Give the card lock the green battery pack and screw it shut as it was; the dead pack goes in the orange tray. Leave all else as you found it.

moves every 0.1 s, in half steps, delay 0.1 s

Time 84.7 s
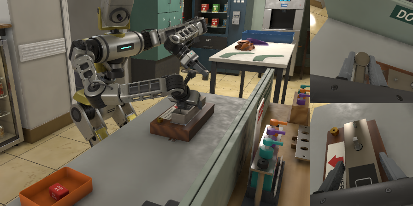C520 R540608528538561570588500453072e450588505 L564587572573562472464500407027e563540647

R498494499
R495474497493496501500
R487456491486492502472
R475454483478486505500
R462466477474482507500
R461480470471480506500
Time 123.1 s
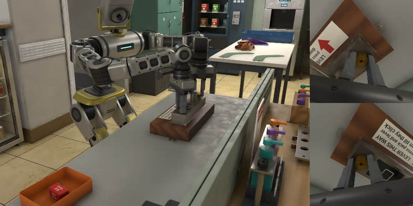C520 R527605503500600500460500592033e456566502 L550604547500600500599500517033e557557618

R501500503500400500500 L500500500500400500500
R499500502500400500500 L500500500500400500500
R500500500500400500500 L500500500500400500500
R500500500500402500500 L500500500500400500500
R500500500500402500500 L500500500500402500500
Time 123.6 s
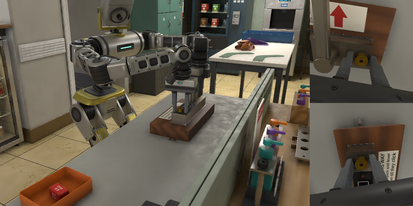C520 R526605502500600500403500524033e456564502 L550604547500600500547500588033e556557618

R500500500498400499500 L500500500500402500500
R500500500498400499500 L500500500500400500500
R500500500499400502500 L500500500498400499500
R500498500499400502500 L500500500498402499500
R502498501500402500500 L502500501500402500500
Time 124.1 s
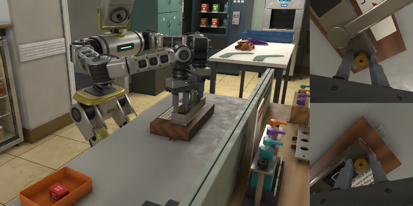C520 R526605502500600500421500438033e456563501 L550604547500600500459500591033e556557618

R500500500500416500480 L500500500500414500480
R500502500500486500500 L500500500500484500500
R500500500500562500500 L500500500500562500500
R498500499500602500500 L500500500500602500500
R500500500500610500500 L500500500500610500500
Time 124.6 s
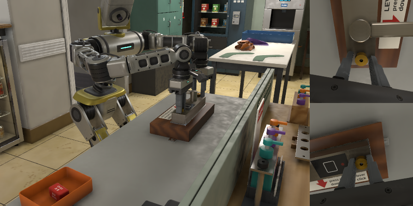C520 R527604503500600500444500417022e456563501 L550604547500600500433500574033e556557618

R500500500501610498500 L500500500500610500500
R500500500501610498500 L500500500502608501500
R500500500500610500500 L500500500503608499500
R500500500500604500500 L500500500501602498500
R501500498500568500500 L499500502500566500500
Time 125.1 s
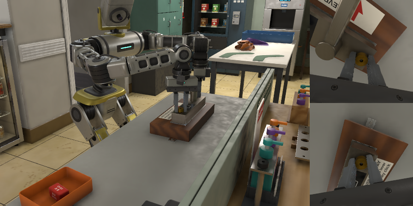C520 R526604503500600500400500500022e456564502 L550604547500600500526500597024e556557618

R501500498500530500500 L500500500500526500500
hold
R500500500
hold
R500500500501508498500 L500500500500504500500
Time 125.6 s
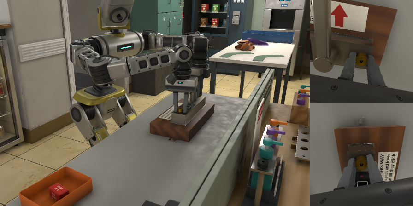C520 R526604503500600500404500529023e456564502 L550604547500600500553500585023e557557619

R500500500501532498500 L500500500502530501500
R500500500500556500500 L500500500502552501500
R500500500500544500500 L500500500500542500500
hold
hold
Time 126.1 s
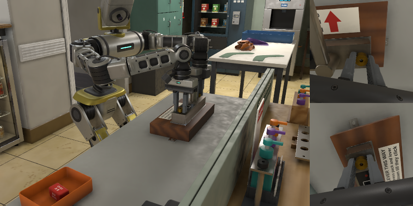C520 R526604503500600500415500553024e456565502 L550604547500600500572500569022e556557618

hold
L499500502500546500500
L499500502500582500500
L499500502501566498500
hold
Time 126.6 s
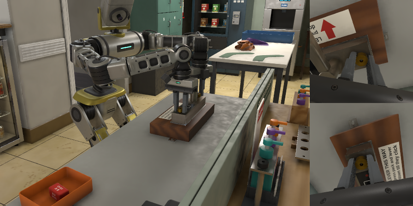C520 R526604503500600500416500554023e456565502 L550604547500600499589500546023e557557619

hold
L500500500502504501500
hold
L501500498500504500500
hold
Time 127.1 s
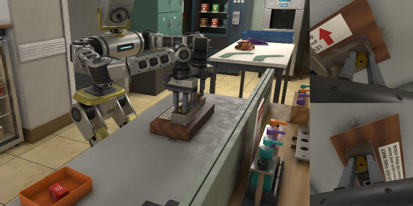C520 R526604503500600500416500554023e456565502 L550604547500600500593500536023e556557618

R500500500500502500517 L501500498500502500517
hold
R502500501500500500500
hold
hold
L500500500500502500500
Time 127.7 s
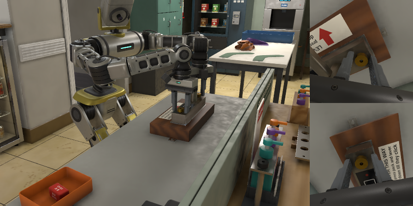C520 R527604503500600500416500555040e456565502 L550604547500600500594500535040e556557618

R498496499 L499496502
R498476499 L499474502
R497450496e497460496 L500450504
R480428486e484436492 L499428524
R460422473e462428486 L500422549
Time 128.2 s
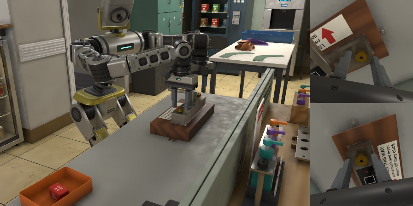C520 R526599502500600500416500555040e456561502 L550599547500600500594500534040e556554618

R439436461e443446481 L501436572e524464565
R429454454e432462480 L501456585e526466579
R438470458e441472484 L499472575e520476572
R455482469e460480491 L500482555
R477492484e478494496 L501492530
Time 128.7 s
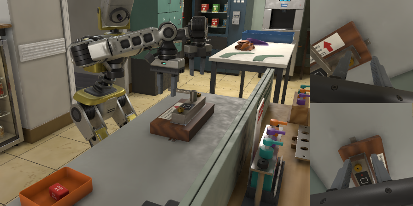C520 R512584493500600500416500555040e442548497 L550584565501600499594500534040e562545634

hold
hold
hold
hold
hold
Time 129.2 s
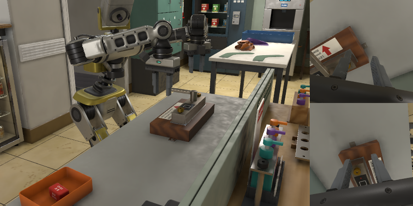C520 R509583491500600500416500555040e439547497 L550583568500600500594500535040e563545637

hold
hold
hold
hold
hold
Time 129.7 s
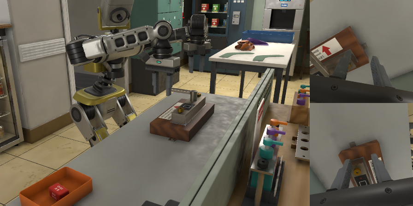C520 R509583491500600500416500555040e439547497 L550583568500600500594500534040e563545637

done
